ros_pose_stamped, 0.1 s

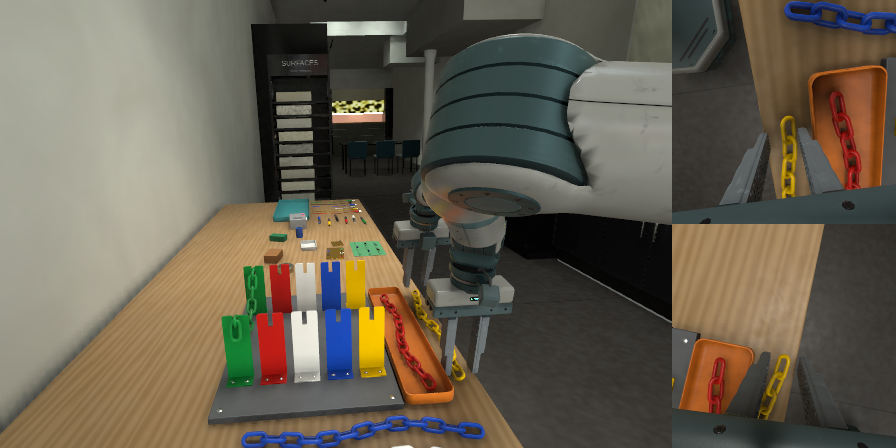R 840 -78 42, 20 -16 -97, -61 -79 0, 36. L 618 125 13, 8 -6 -99, 65 76 0, 37. Camera 366 682 437, 68 -69 -27, -72 -70 -3
right_pose: {position: {x: 0.8400, y: -0.0778, z: 0.0423}, orientation: {x: 0.938, y: -0.320, z: 0.123, w: 0.044}}
right_gripper: {position: 0.0361}
left_pose: {position: {x: 0.6175, y: 0.1250, z: 0.0133}, orientation: {x: 0.349, y: 0.936, z: -0.015, w: 0.048}}
left_gripper: {position: 0.0371}

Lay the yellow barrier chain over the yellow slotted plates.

right_pose: {position: {x: 0.8400, y: -0.0776, z: 0.0422}, orientation: {x: 0.938, y: -0.319, z: 0.124, w: 0.044}}
left_pose: {position: {x: 0.6053, y: 0.1351, z: 0.0122}, orientation: {x: 0.349, y: 0.936, z: -0.014, w: 0.043}}
